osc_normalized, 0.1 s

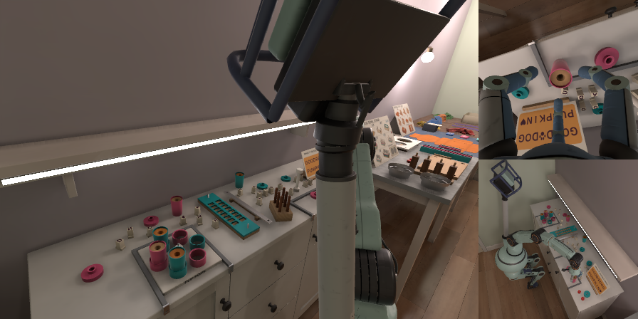R 331 -543 101, 0 -1 -100, 72 69 0, 72, tips 0 -44 146, 38 22 147, -38 22 147. Base. Camera -148 510 573, 70 -61 -38, -64 -76 5

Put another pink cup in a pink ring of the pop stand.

[0.008, 0.005, -0.017, 0.000, 0.000, 0.000, 0.00, 0.000, 0.016, 0.000, -0.016, -0.010, 0.000, 0.019, -0.007, 0.001, 0.000, 0.000, 0.000]
